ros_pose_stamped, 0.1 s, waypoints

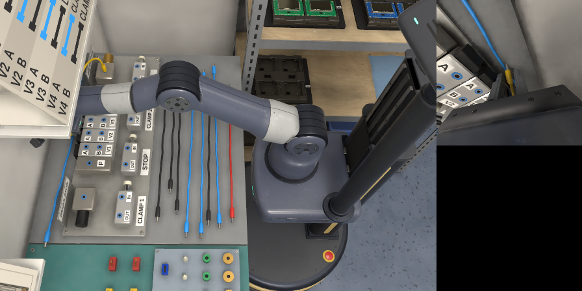R 724 -66 33, 6 -24 -97, 98 -19 10, 23. Base. Camera 327 546 1073, -4 -48 -88, -100 0 4
pose: {position: {x: 0.7241, y: -0.0657, z: 0.0330}, orientation: {x: 0.769, y: 0.627, z: -0.054, w: 0.112}}
gripper: {position: 0.0232}
base: {forward: 0.0000, left: 0.0000, turn_left: 0.000}

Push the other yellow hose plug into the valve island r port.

pose: {position: {x: 0.7240, y: -0.0656, z: 0.0329}, orientation: {x: 0.772, y: 0.624, z: -0.054, w: 0.112}}
gripper: {position: 0.0002}
